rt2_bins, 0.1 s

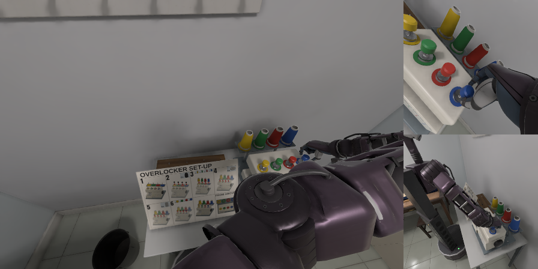R 21 -635 245, 0 0 -100, 91 -41 0, 18, tips 13 18 104, 13 61 105, 5 37 62, -8 34 55, -18 33 50. Base. Head -45 46. Camera 105 -61 751, 49 -49 -72, -71 -71 0

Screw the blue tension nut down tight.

0 128 128 128 128 128 128 219 128 130 128 128 126 128 128 128 128 128 128 128 128 128 128 128 128 128 128 128
